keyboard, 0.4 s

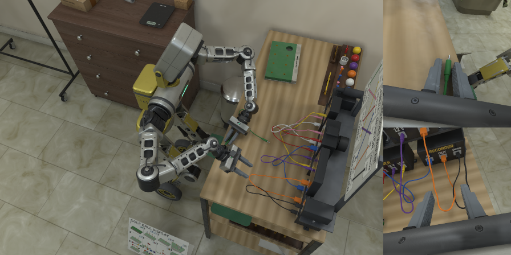R 145 1287 584, 75 57 -32, -39 0 -92, 45. L 81 1457 830, -59 49 -64, -73 0 68, 19. Base. Camera 2292, -6 84 53, 100 7 0

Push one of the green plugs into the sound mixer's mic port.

L> x19
